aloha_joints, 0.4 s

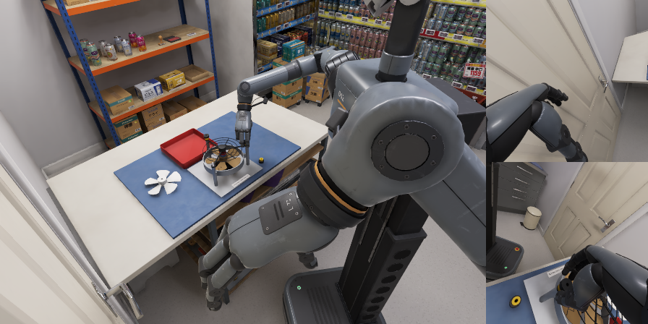R joints -29 73 10 105 110 -66 -79, 349 -453 162, -2 1 -100, 35 94 0, 31, tips 17 23 123, 26 70 124, 6 70 125, -13 40 67. L joints -5 88 50 121 94 -97 28, 429 415 615, 0 0 -100, -100 0 0, 96, tips 17 13 122, 29 -106 123, 6 -107 125, -18 -107 121. Torso joints 862. Base. Camera 459 602 946, -6 -76 -65, -99 12 -5
[-0.090, 1.540, 0.879, 2.105, 1.641, -1.701, 0.496, 1.00, 0.017, 0.013, 0.122, 0.029, -0.106, 0.123, 0.006, -0.107, 0.125, -0.018, -0.107, 0.121, -0.504, 1.275, 0.172, 1.830, 1.925, -1.153, -1.380, 0.32, 0.017, 0.023, 0.123, 0.026, 0.070, 0.124, 0.006, 0.070, 0.125, -0.013, 0.040, 0.067, 0.862, 0.000, 0.000, 0.000]

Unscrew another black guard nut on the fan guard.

[-0.093, 1.536, 0.877, 2.108, 1.637, -1.698, 0.497, 1.00, 0.017, 0.013, 0.122, 0.029, -0.106, 0.123, 0.006, -0.107, 0.125, -0.018, -0.107, 0.121, -0.837, 1.226, 0.277, 2.096, 1.474, -0.624, -0.475, 0.32, 0.017, 0.023, 0.123, 0.026, 0.070, 0.124, 0.006, 0.070, 0.125, -0.013, 0.040, 0.066, 0.864, 0.000, 0.000, 0.000]
